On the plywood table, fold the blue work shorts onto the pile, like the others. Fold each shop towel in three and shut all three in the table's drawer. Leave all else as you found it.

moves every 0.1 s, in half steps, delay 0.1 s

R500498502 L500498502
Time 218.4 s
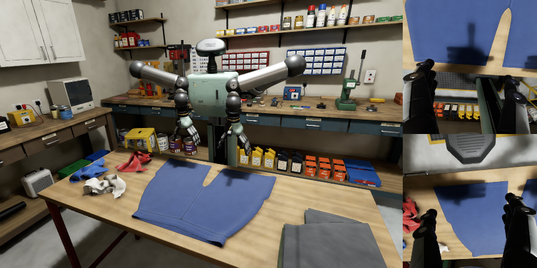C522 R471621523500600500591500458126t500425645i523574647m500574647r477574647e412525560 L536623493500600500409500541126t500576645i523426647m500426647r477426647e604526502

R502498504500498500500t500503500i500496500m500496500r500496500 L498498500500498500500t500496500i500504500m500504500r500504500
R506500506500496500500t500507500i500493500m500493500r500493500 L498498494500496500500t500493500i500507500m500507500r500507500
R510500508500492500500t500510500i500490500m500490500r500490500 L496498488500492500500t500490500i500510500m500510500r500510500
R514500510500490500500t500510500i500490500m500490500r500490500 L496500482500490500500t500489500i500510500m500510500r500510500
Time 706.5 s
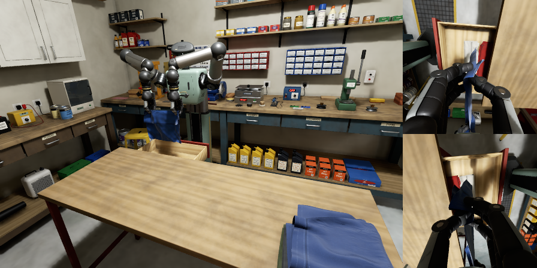C522 R406598606500600500541500591000t500495644i523498644m500511648r477498644e364507665 L456598583500600500459500409000t500506642i523497643m500488646r477494644e527506599

hold
hold
hold
hold
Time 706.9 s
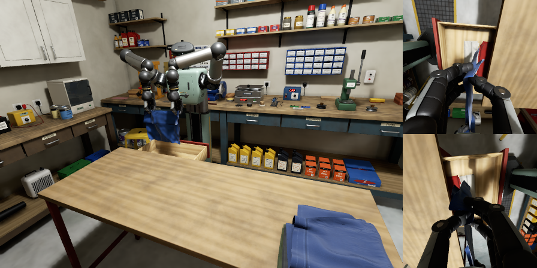C522 R406598605500600500541500591000t500495644i523498644m500511648r477498644e364507665 L456598583500600500459500409000t500506642i523497643m500488646r477494644e527506598

hold
hold
hold
hold
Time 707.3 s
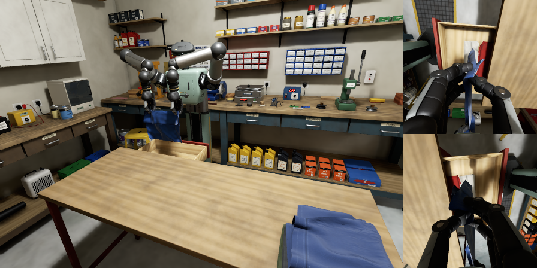C522 R406598605500600500541500591000t500495644i523498644m500511648r477498644e364507665 L456598583500600500459500409000t500506642i523497643m500488646r477494644e527506598

hold
hold
hold
hold
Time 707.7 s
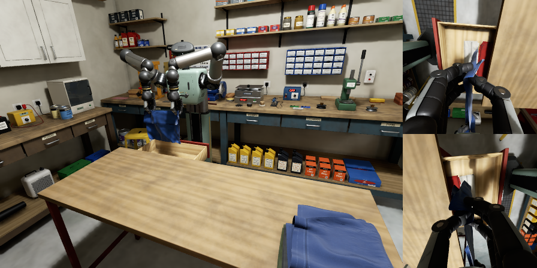C522 R406598605500600500541500591000t500495644i523498644m500511648r477498644e364507665 L456598583500600500459500409000t500506642i523497643m500488646r477494644e527506598

hold
hold
hold
hold
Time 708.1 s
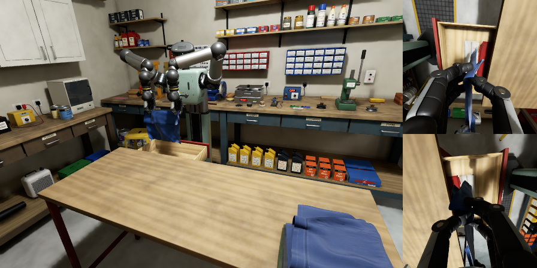C522 R406598605500600500541500591000t500495644i523498644m500511648r477498644e364507665 L456598583500600500459500409000t500506642i523497643m500488646r477494644e527506598

hold
hold
hold
hold
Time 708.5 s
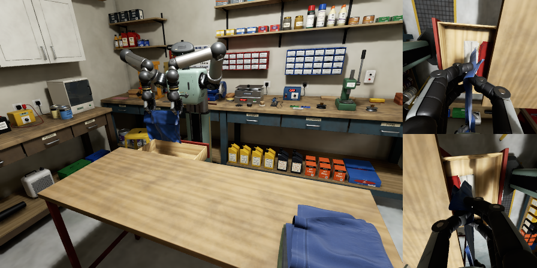C522 R406598605500600500541500591000t500495644i523498644m500511648r477498644e364507665 L456598583500600500459500409000t500506642i523497643m500488646r477494644e527506598

R500506502 L500506502
R500516504 L500516504
R500528504 L500528504
R500534504 L498534504
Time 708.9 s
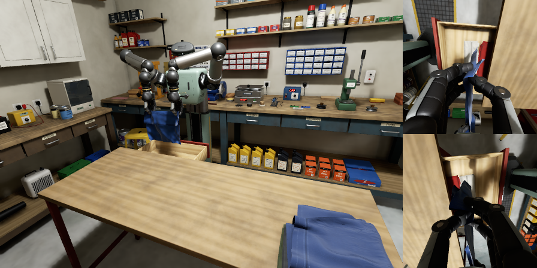C522 R406600606500600500541500591000t500495644i523498644m500511648r477498644e364508665 L456599583500600500459500409000t500506642i523497643m500488646r477494644e526507598

R500542504 L498542504
R500548504 L498550506
R500552506 L500552506
R500552506 L500550506
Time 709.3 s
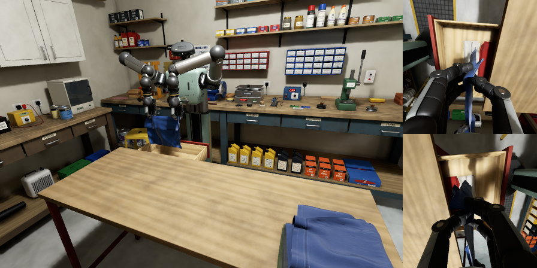C522 R406609606500600500541500591000t500495644i523498644m500511648r477498644e362512662 L455609584500600500459500409000t500506642i523497643m500488646r477495644e525512594

R502550506500500498500 L500550506e488524484
R502552506 L500554506e488524484
R502552506 L500552506e488528484
R502554506e502526480 L502554506e488530482
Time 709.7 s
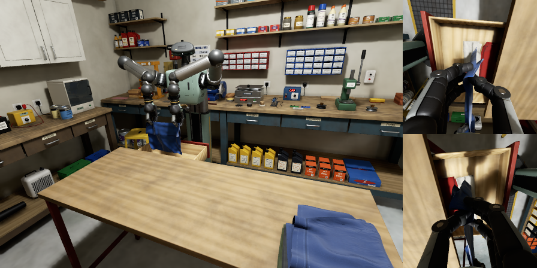C522 R406620606500600500541500591000t500495644i523498644m500511648r477498644e360519658 L455620584500600500459500409000t500506642i523497643m500488646r477495644e522517591

R504552506 L502552506e488530484
R504552508 L502550508e488530484
R504548510500500500500 L504548510502500500500e490530486
R504544514 L506544514e492526488
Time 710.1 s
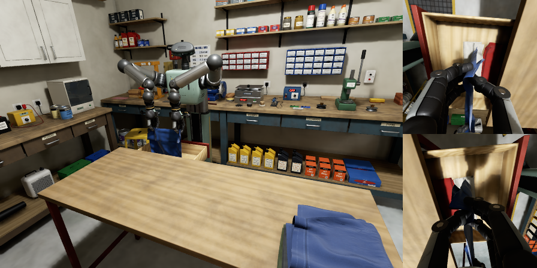C522 R407632607500600500541499591000t500495644i523498644m500511648r477497644e360525654 L456632585501600500459500409000t500506642i523497643m500488646r477495644e520523587

R510538522504500498500 L510540522504500500500
R515534532506500498500 L515536532506500498500
R519534540506500498500 L517534538506500498500
R519534540506500496500 L519532542506500498500
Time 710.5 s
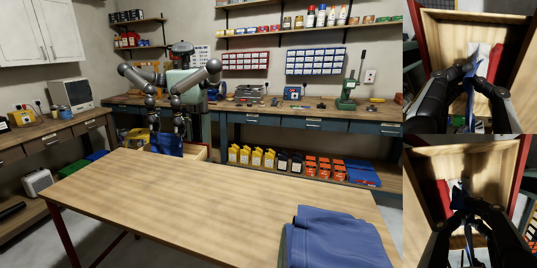C522 R409641612501600503541497591000t500495644i523498644m500511648r477497644e360530651 L458642589501600503459503409000t500506642i523497643m500488646r477495644e519529585

R517534540508500496500 L519532540508500496500
R517532538510500496500 L517534538510500494500
R517532538510500494500 L517534536512500494500
R517534538512500494500 L517532536512500496500
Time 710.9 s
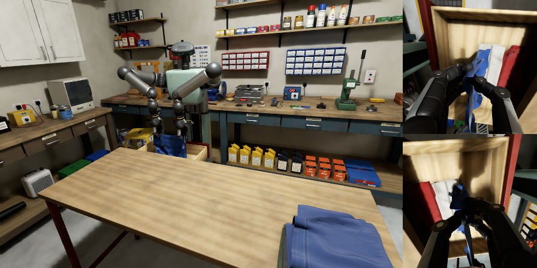C522 R412649620504600509541490591000t500495644i523498644m500511648r477497644e359536650 L461649598504600509459510409000t500505642i523497643m500488646r477495644e518534583

R517532538512500494500 L517532538512500496500
R517532538512500494500e502526490 L517532538512500496500
R515530534510500496500 L515528534510500496500
R512526528510500496500 L512524528510500496500e500540492
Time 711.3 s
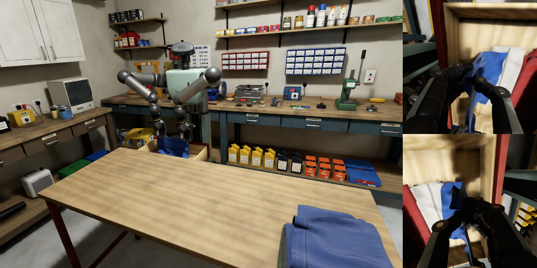C522 R416656628508598518540480589000t500495644i523498644m500511648r477497644e359542648 L465656606508598518460520411000t500505642i523497643m500488646r477495644e517540582

R510518522508500496500 L510520522508500496500e500538494
R508512516506500498500 L508514516e502522496
L504504510502500498500
hold
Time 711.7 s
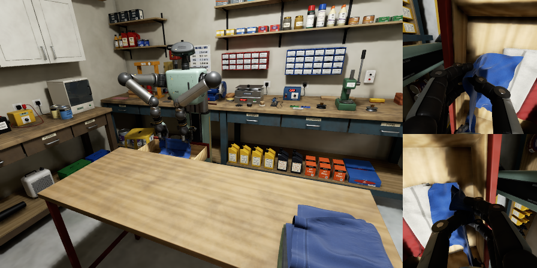C522 R418661633511597524540474588000t500495644i523498644m500511648r477497644e360546646 L467661610510597523460525412000t500505642i523497643m500488646r477495644e517547580

hold
hold
R500500502
hold
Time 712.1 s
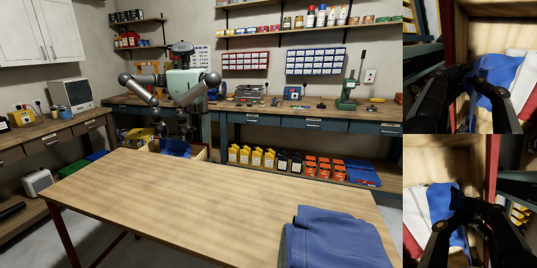C522 R418661633511596524540474588000t500495644i523498644m500511648r477497644e360546646 L467661611511596524460526412000t500505642i523497643m500488646r477495644e517547580

hold
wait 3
R504492512502500498500 L506494510502500500500
R508488520 L510488518504502498500
R508488524504500498500 L510484522504502498500
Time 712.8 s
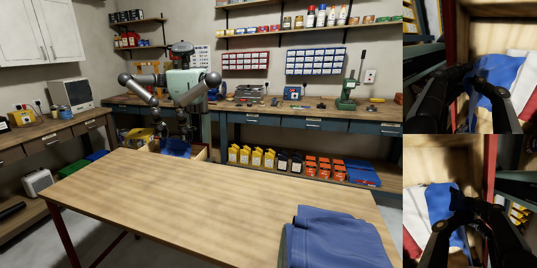C522 R419660634511596525540473588000t500495644i523498644m500511648r477497644e359546647 L468660612511596525460527412000t500505642i523497643m500488647r477495644e517547580

R508490524506500498500 L510484522506500498500
R508492522508500496500 L510486522508500496500
R508492518508500496500 L510488520508500496500
R504496512506502498500 L506492514
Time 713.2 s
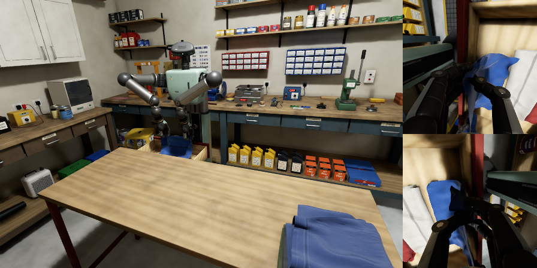C522 R421659639513595529539468586000t500495644i523498644m500511648r477497644e358546647 L470658617513595529460532414000t500505642i523497643m500488647r477495644e518546580

R502498506
hold
hold
hold
